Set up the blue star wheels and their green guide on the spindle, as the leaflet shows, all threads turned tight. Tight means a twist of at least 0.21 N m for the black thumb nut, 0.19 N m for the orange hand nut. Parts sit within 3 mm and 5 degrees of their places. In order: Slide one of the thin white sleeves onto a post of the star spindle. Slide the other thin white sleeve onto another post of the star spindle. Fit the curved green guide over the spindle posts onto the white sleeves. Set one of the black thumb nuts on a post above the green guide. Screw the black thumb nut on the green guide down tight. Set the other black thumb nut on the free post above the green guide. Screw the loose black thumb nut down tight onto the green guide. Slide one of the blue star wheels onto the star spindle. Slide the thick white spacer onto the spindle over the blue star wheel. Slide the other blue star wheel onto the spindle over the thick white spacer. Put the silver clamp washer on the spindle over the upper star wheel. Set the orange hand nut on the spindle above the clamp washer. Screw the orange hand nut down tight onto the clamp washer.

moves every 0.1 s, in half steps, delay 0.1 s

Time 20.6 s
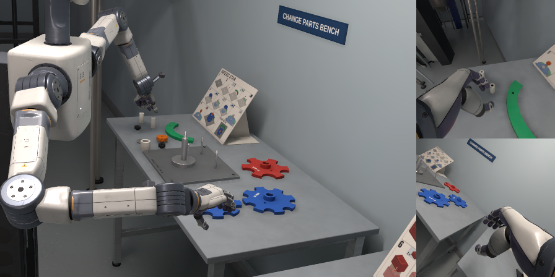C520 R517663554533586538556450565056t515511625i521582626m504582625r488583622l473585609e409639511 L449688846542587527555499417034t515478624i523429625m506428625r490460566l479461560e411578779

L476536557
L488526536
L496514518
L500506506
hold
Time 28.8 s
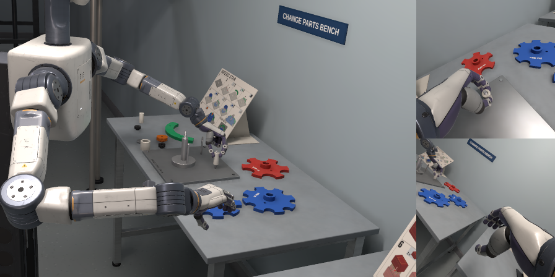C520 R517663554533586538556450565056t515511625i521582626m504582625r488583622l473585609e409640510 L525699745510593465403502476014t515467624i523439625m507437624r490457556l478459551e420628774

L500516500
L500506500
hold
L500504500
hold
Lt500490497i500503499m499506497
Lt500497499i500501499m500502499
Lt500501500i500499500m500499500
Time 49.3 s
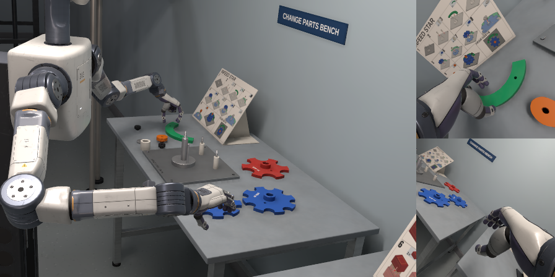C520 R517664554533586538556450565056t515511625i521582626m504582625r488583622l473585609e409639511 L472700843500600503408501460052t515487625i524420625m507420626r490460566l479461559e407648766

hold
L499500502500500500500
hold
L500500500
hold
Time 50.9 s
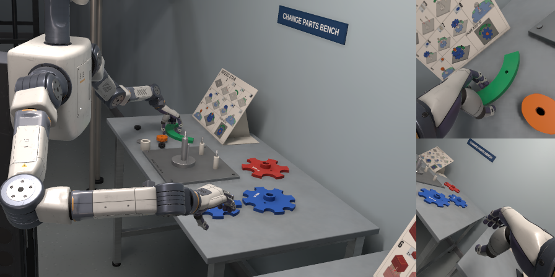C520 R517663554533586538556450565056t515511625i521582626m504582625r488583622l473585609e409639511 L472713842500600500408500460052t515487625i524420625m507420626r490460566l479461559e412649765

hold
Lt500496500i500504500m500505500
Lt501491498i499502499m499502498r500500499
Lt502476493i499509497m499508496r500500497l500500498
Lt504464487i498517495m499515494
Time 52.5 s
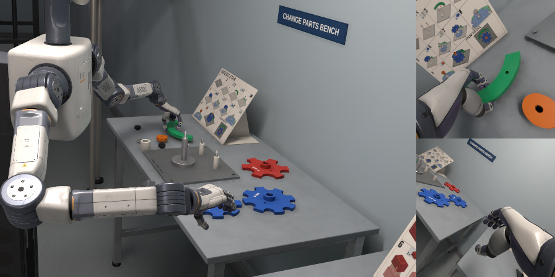C520 R517663554533586538556450565056t515511625i521582626m504582625r488583622l473585609e409639511 L473708841499600500405499468035t515477624i523428625m507427625r490459557l479459552e410648766

L509468461500538500500t502474492r499499499l500499499
L511476455500538500500r500498499
L512482453498538499500
L510488453498538499500t503472491i498515496m499514495
L512490453500538500500m499515495
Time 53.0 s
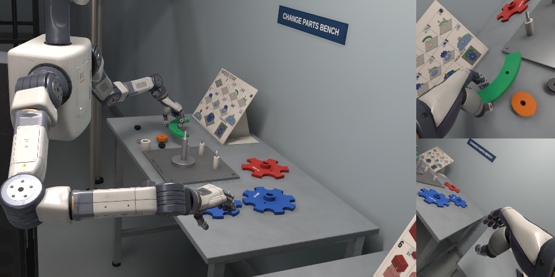C520 R517663554533586538556450565056t515511625i521582626m504582625r488583622l473585609e409639511 L475701831499600500400499498035t515478624i524428625m507427625r490457556l478458551e408648766

L511494451500538500500
L511494449498540499500t503471491
L511496451498538499500
L513498451500538500500
L513502451500538500500
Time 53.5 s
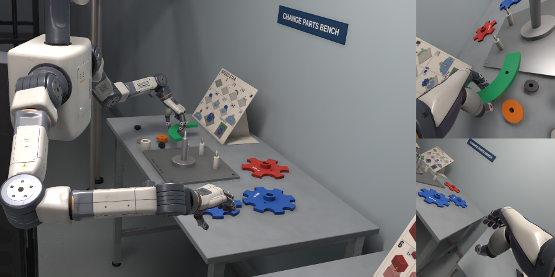C520 R517663554533586538556450565056t515511625i521582626m504582625r488583622l473585609e409639511 L478700818499600501406499533035t515478624i523428625m506428625r490457556l478458551e408649765

L513504451498538499500
L511504449498540499500
L511506451498538499500
L510508453500538500500
L512510453500538500500
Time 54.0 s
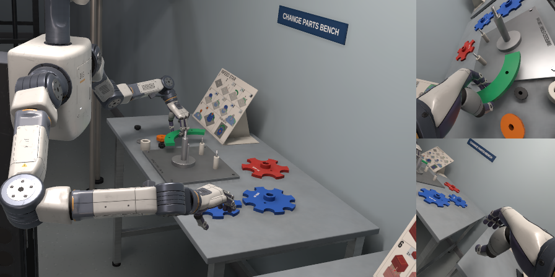C520 R517663554533586538556450565056t515511625i521582626m504582625r488583622l473585609e409639511 L481701806500600501423499563035t515478624i523428625m506428625r490457556l478458551e411650764

L511514455500538500500
L510518459497538501500
L509520463497536501500
L508520471500532500500
L505522480500524500500
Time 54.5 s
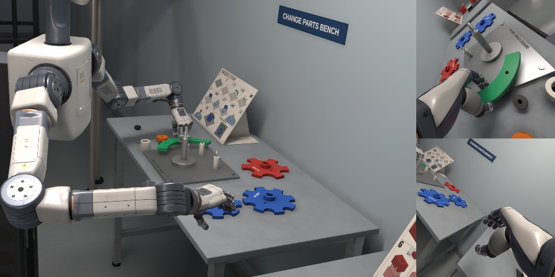C520 R517664554533586538556450565056t515511625i521582626m504582625r488583622l473585609e409639511 L484705794499600501448499586035t515478624i523428625m506428625r490457556l478458551e417650763

L501520492500516500500
L499518497
L500512500
L500504500
L500500500
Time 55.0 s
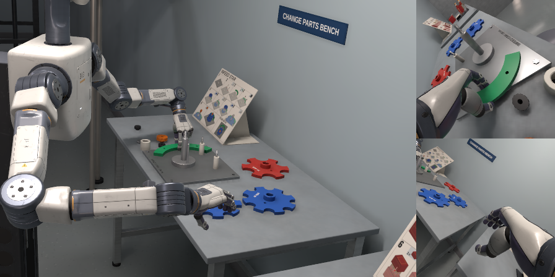C520 R517663554533586538556450565056t515511625i521582626m504582625r488583622l473585609e409639511 L484710792500600501460499592035t515478624i523428625m506428625r490457556l478458551e420650762

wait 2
Lt502485497i499508499m500507498
Lt500499500i500500501m500501500
L500500500t500502500i500498500m500498500
Lt500503500i500496500m500496500
Lt500505500i500494500m500494500r500501502l500501501
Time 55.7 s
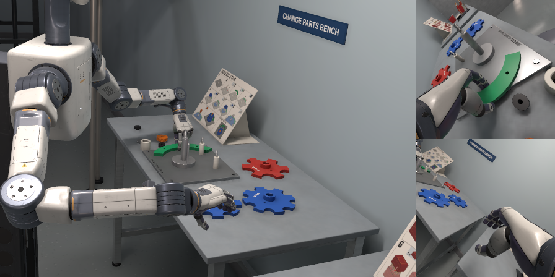C520 R517663554533586538556450565056t515511625i521582626m504582625r488583622l473585609e409639511 L484710792500600501460499591038t515480625i523427626m507427626r490457556l478458551e420650762

Lt500505500i500494500m500496500r500504504l501502505
Lt500503500m500499500r500501505l500501504
Lt501500500i500497499r500501503l501502504
Li500500499r500499504l500501504
Li500503500l501501504
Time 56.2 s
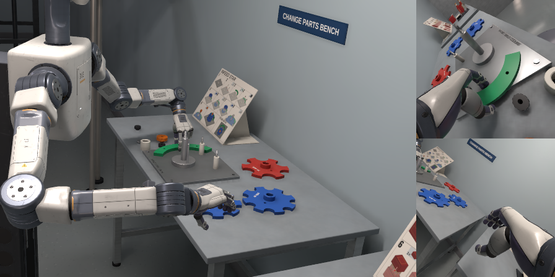C520 R517664554533586538556450565056t515511625i521582626m504582625r488583622l473585609e409639511 L484710792500600501460499591049t515485625i523420625m507422625r490459560l478460555e420650762

Lr500499503
Lr500500502
Ll500500501
L500496500500498500500t500503500i500497500m500497500r500501501
L500490500500492500500r500501501
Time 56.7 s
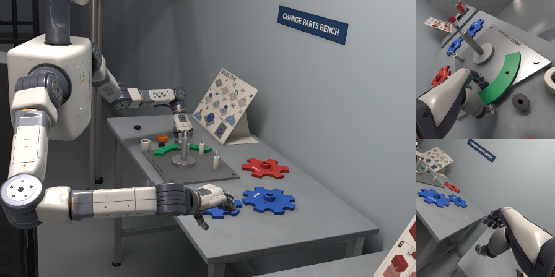C520 R517663554533586538556450565056t515511625i521582626m504582625r488583622l473585609e409639511 L484710792500600501460499591047t515484625i523423625m507422625r490459565l479461559e420650762

L500484500500482500500
L500482500500470500500
L500480500500458500500
L500482500498450499500
L498484499500448500500
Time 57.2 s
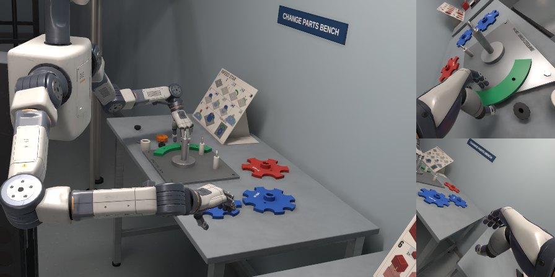C520 R517663554533586538556450565056t515511625i521582626m504582625r488583622l473585609e409639511 L485706792499600501438499578052t515487625i523420625m507419625r490460566l479461560e414653761

L500486500500448500500
L500488500500446500500
L500490500500446500500
L501492498501448498500
L501492498501448498500
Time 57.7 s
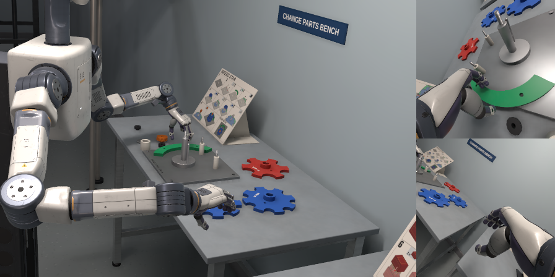C520 R517663554533586538556450565056t515511625i521582626m504582625r488583622l473585609e409639511 L484702792499600500409499540052t515487625i523420625m507419625r490460566l479461560e402661755

L500492500500448500500
L500492500500448500500
L500492500500448500500
L501494498500446500500e495530460
L501496498500446500500
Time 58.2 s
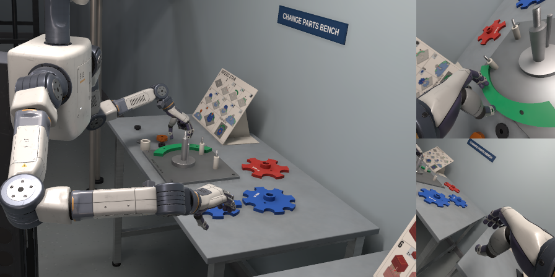C520 R517663554533586538556450565056t515511625i521582626m504582625r488583622l473585609e409639511 L484700792500600500401500489052t515487625i523420625m507419625r490460566l479461560e396669745

L503496499500448500500
L502494501500448500500
L500496500500448500500
L501496498500448500500
L501496498500448500500
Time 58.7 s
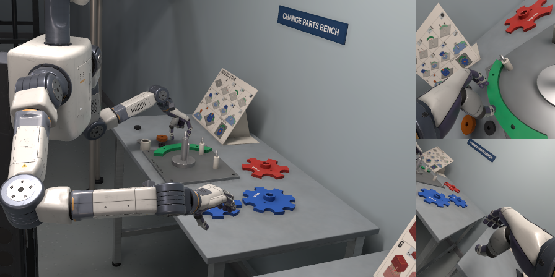C520 R517663554533586538556450565056t515511625i521582626m504582625r488583622l473585609e409639510 L484699792500600499414500448052t515487625i523420625m507419625r490460566l479461560e399674737

L501496498500446500500
L501498498500446500500
L502498501501448503500
L502498501501448503500
L500500500500448500500
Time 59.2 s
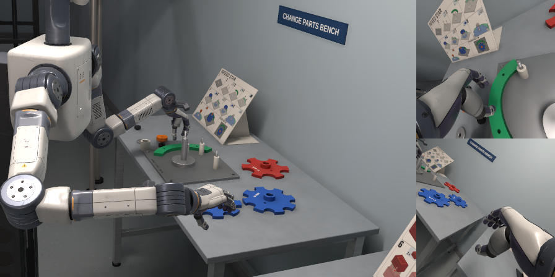C520 R517663554533586538556450565056t515511625i521582626m504582625r488583622l473585609e409639510 L485698792500600500448500415052t515487625i523420625m507419625r490460566l479461560e407678727

L501500498500448500500
L501500498499448502500
L503500499499446502500
L500502500501446503500
L500502500502448501500
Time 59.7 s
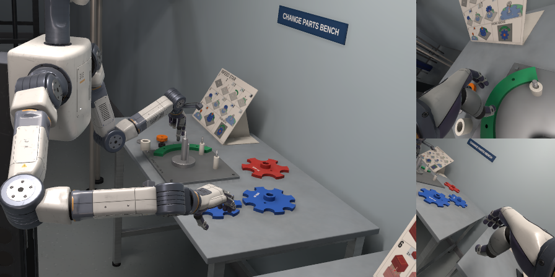C520 R517663554533586538556450565056t515511625i521582626m504582625r488583622l473585609e409639510 L485698791501600499494499400052t515487625i523420625m507419625r490460566l479461560e420679719

L500502500500450500500
L500504500499452502500
L502504501499458502500
L502504501500470500500
L500502500500482500500
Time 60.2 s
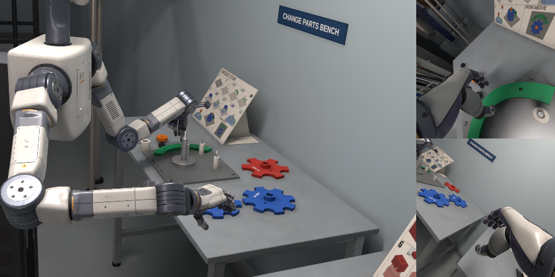C520 R517664554533586538556450565056t515511625i521582626m504582625r488583622l473585609e409639510 L485699791501600500537500407052t515487625i523420625m507419625r490460566l479461560e434676716

hold
hold
hold
L498518499500498500500
L498536499
L498546499499498502500
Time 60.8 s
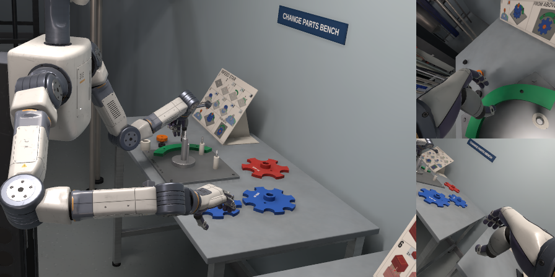C520 R517663554533586538556450565056t515511625i521582626m504582625r488583622l473585609e409639510 L485700791501600500541500409052t515487625i523420625m507419625r490460566l479461560e434675715

L498544499
L498536499
L500526500
hold
L500504500
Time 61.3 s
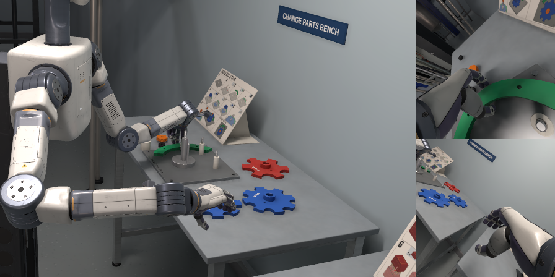C520 R517663554533586538556450565056t515511625i521582626m504582625r488583622l473585609e409639511 L484710791500600500541500409052t515487624i523420625m507419625r490460566l479461560e433676714

hold
Lt500487500i500512500m500512500
hold
Lt500491500i500508500m500508500
L500504500502500501500t501490498i500503499m499503498l500500499
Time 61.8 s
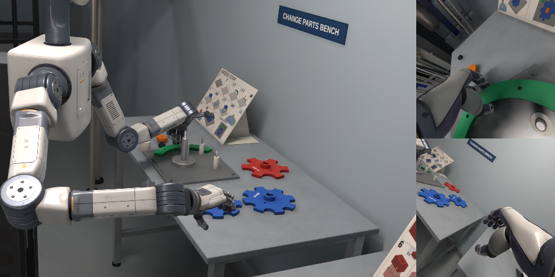C520 R516664554533586538556450565056t515511625i521582626m504582625r488583622l473585609e409639510 L484710791500600500541500409037t515480625i524429626m507429626r490460566l479461560e433676714

Lt502477493i499509497m499509496r500500497l500500498
Lt504464487i498516495m499515494l501500497
Lt504464487i498517495m500516494r500500497
L499502502t504464487i498519495m500518494r500500497l501499497
hold
Lt503466488i498518495m499517494r500500497l500499498
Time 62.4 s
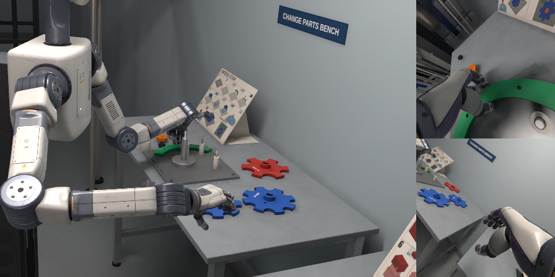C520 R516664554533586538556450565056t515511625i521582626m504582625r488583622l473585609e409640511 L484710791500600500541500409033t515477624i524429625m507429625r490460561l479461556e433676714

Lt503468490i498516496m499515495r500500497l500500498
L499496502t502473492i498514497m499513496l500500498
L499484502t502475493i498513497m499512496r500499498l500499498
L502464501500504500500t502477493i498512497m499511496l500499498
L503440499500508500500t501478494m500510496r499499498
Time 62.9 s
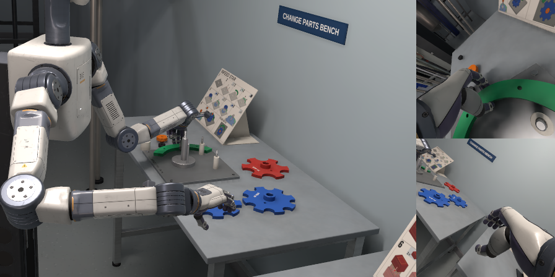C520 R517664554533586538556450565056t515511625i521582626m504582625r488583622l473585609e409640511 L484709791500600500541500409034t515478624i524429625m506429625r490459558l479460552e433676714

L506418496500512500500t501479495i499511498m500510497r499499499l500499499
L509400493500518500500t501477494i499512497e510490520
L517396489500524500500t502476494m500511497r500498499e511488523
L524402485500532500500e515488524
L531416479500536500500
